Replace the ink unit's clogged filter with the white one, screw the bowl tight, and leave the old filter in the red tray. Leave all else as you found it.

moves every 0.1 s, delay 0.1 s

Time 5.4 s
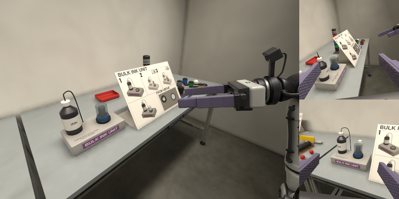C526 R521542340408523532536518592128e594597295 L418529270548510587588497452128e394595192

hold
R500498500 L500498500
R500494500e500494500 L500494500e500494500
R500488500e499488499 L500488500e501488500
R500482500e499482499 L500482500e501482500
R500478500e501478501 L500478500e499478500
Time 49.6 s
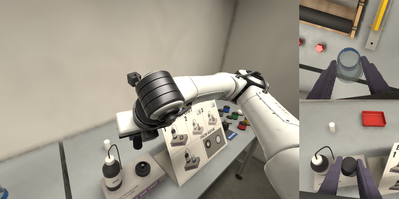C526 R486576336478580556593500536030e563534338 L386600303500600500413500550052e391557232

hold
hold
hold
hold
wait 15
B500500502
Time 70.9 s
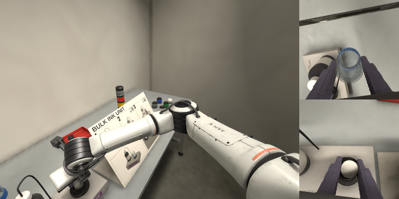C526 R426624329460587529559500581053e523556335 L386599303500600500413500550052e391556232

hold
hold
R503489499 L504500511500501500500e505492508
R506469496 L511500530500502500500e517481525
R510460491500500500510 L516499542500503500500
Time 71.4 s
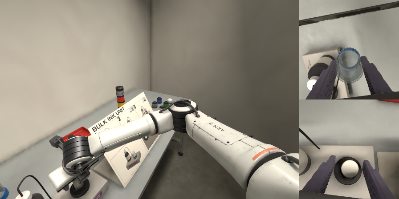C526 R427621328461587529559500581060e524553336 L387599307501600500414501551052e395553238

R514467485500500500500 L516499542501503501500
R515476482 L515499537501503501500
R514484484 L514499527
R512491486500500500500 L515500517501502501500
R510494486 L514500513
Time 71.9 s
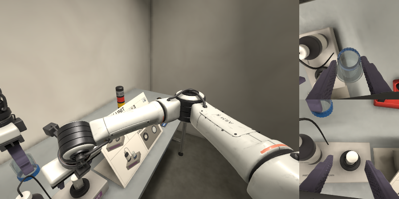C526 R435606320460587529559500581070e527547337 L396599326500600500416500555052e413544254

R510494486 L513500512500501500500
R511494487500500501500 L515499512500502500500e541482518
R512494488 L516499509e524491510
R511494487 L516499504500501501500e493508497
R510494486 L517501500500501500500e480514491
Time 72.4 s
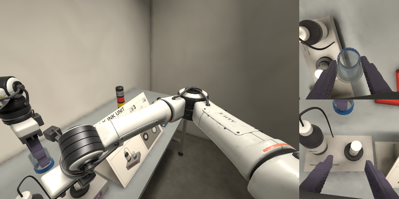C526 R440603313459586529559501581070e528546338 L404599331500600500418500557052e423540259

R510495487e499494500 L517500499500502499500
R511494487e499493500 L519500498500502499500
R513493485501500500500 L523500498
R519489476 L533500494500502500500
R523487471500500501500 L542502491499503500500
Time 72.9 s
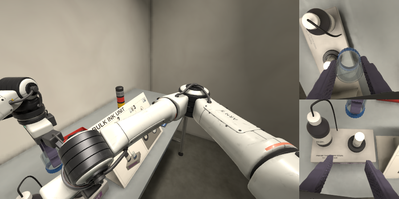C526 R447599305459586530559500581070e528543338 L416599330500600501420499560052e417546256

R515491482 L537510491500503500500
R505498495 L526520493500502499500
R500501500500500499500 L512527497
L503530499
L500531500
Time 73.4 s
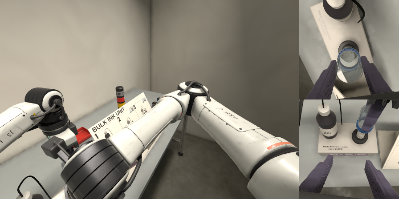C526 R453596298458586530559500581070e527542337 L430609327500600500422500563052e416556254

L499529500
L500517500500500500500
hold
hold
L500500500
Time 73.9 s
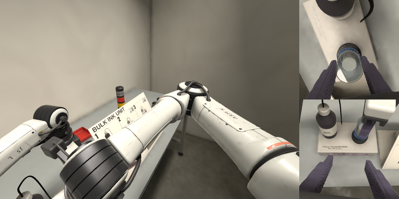C526 R453596298458586530559500581070e527542337 L430618327500600500422500563052e416560253

L500502501
L499505501
L500508500
L500508500500504500500
L500506500500523500500
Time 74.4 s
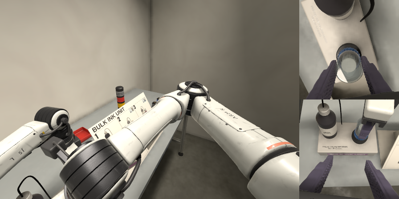C526 R453596298458586530559500581070e527542337 L430620327500600500423500563052e416560254

L499506500500543500500
L499506500500552499500
L500504500500554499500
L500503501500554500500
L500503501500554500500
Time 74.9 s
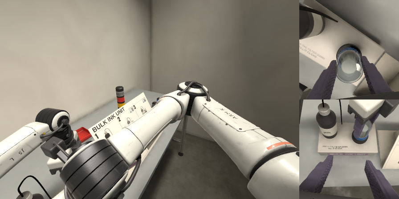C526 R453596298458586530559500581070e527542337 L430621327500600500496500600052e415558254

L500503501500554500500e500501500
L500503501500555500500
L500503501500555500500
L500503501500554500500
L500503501500554500500
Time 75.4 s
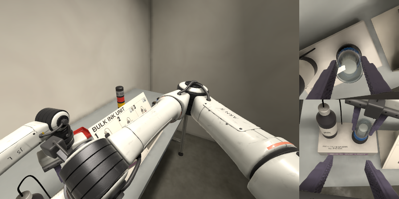C526 R453596298458586530559500581070e527542338 L430621327500600500584500555052e415557254

L500503501500554500500
L500503501500554500500
L501503501500554500500
L501503501500554500500
L501502501500554500500
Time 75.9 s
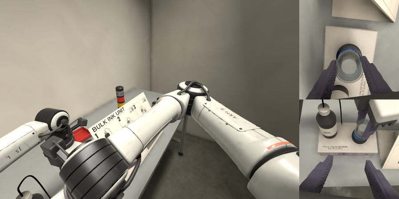C526 R453596298458586530559500581070e527542337 L430621327500600500590500457052e414555254

L501502501500554500500
L501502501500555500500
L501502501500555500500
L501502501500554500500
L501502501500554500500
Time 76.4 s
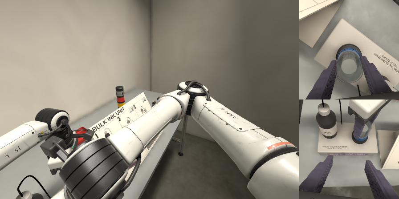C526 R453596298458586530559500581070e527542337 L430621327500600500509500400052e414553254

L501502501500554500500
L501502501500554500500
L501502501500554500500
L501502501500554500500
L501502501500551500500
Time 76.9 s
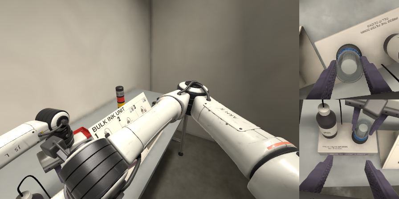C526 R453596298458586530559500581070e527542337 L430621327500600500419500441052e414552254

L501502501500532500500
hold
hold
hold
L501502501500500500514
L501502501500500500510
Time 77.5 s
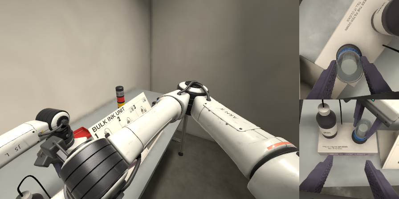C526 R453596298458586530559500581070e527542337 L430621327500600500403500475052e414552254

hold
hold
L500499500500488500500
L500499500500466500500e500504498
L500499500500450500500
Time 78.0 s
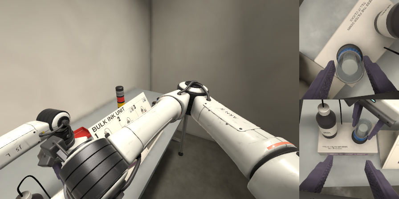C526 R453596298458586530559500581070e527542337 L430622327500600500412500453062e414553254

L500500500500446500500
R500500500 L500500500500446500500
L500500500500446500500
L499500500500445500500
L500500500500445500500
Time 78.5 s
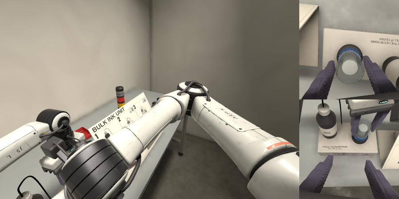C526 R453596298458586530559500581070e527542337 L430622327500600500496500400062e414554254

L500500500500446500500
L500500500500446500500
L500500500500446500500
L500500500500446500500
L500500500500445500500e501506500
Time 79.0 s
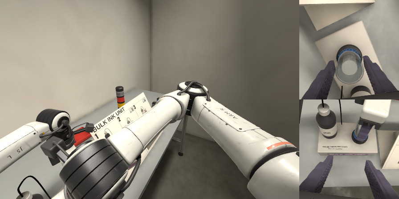C526 R453596298458586530559500581070e527542337 L430622327500600500584500446062e415555254

L500500500500445500500
L500500500500446500500
L500499500500446500500
L500500500500446500500
L500500500500446500500
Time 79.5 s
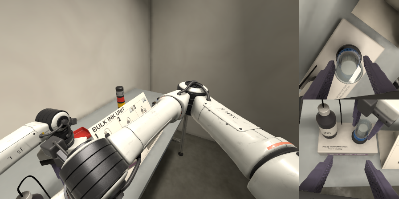C526 R453596298458586530559500581070e527542337 L430621327500600500589500546062e415557254

L500500500500445500500
L500500500500445500500
L500500500499446500500
L500500500499446500500
L501500500500458500500
